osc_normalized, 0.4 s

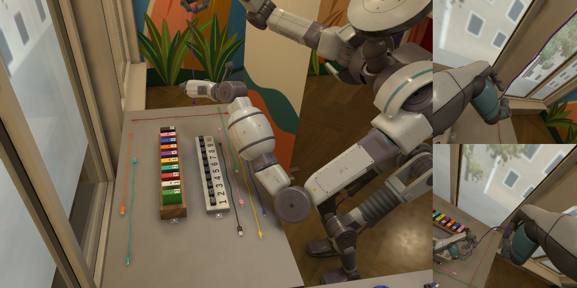R 693 -348 505, 0 0 -100, 100 1 0, 0, tips 22 47 134, 28 67 137, 9 55 79. L 709 -300 220, 0 -90 -43, -100 0 0, 10, tips 24 -37 133, 26 -80 136, 9 -54 93. Base. Camera 811 942 880, -12 -78 -61, -99 15 0

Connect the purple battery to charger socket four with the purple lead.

[0.000, 0.000, 0.000, 0.000, 0.000, 0.000, 1.00, 0.000, 0.000, 0.000, 0.000, 0.000, 0.000, 0.000, 0.000, 0.000, -0.002, 0.147, 0.065, 0.014, -0.002, 0.000, 0.83, 0.000, 0.000, 0.000, 0.000, 0.000, 0.000, 0.000, 0.000, 0.000, 0.000, 0.000, 0.000]
